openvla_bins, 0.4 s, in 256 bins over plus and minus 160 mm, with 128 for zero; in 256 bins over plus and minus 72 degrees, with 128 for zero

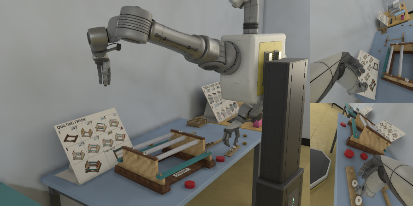R 479 256 1891, 3 98 22, -97 8 -25, 29, tips 15 28 134, 26 73 136, 7 73 135, -11 43 71. L -223 -96 1390, 3 97 22, 9 22 -97, 28, tips 15 -28 134, 25 -73 135, 7 -73 135, -11 -73 131. Base. Camera 739, -3 -97 -22

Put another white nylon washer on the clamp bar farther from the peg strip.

128 130 128 128 128 128 71 128 128 128 128 128 128 128 128 128 128 128 128 128 128 128 128 128 128 70 128 128 128 128 128 128 128 128 128 128 128 128 128 128 128
